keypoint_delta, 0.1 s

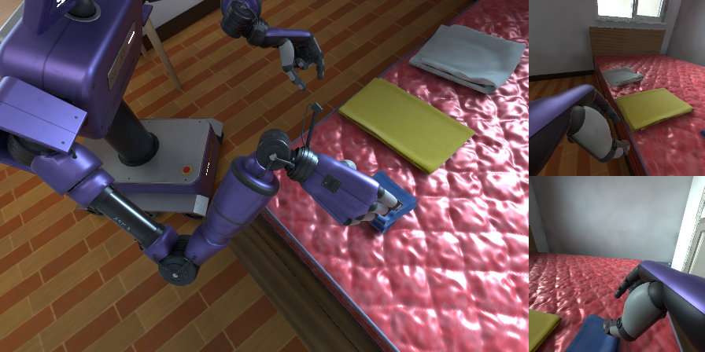R 224 762 355, 60 77 20, 55 -22 -80, 43, tips 26 34 218, 26 130 220, 11 76 130, -17 70 116, -37 68 105. L 72 788 852, 36 81 -46, -80 1 -61, 33, tips 26 -40 218, 27 -123 220, 11 -76 130, -17 -70 116, -37 -68 104. Camera 1363, -11 86 49, 99 13 0

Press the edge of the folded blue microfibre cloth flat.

R466505503493503506500503500t500500500i500500500m499500500r500500500l500500500 L500500500500499500500499500t500500500i500500500m499500500r500500500l500500499
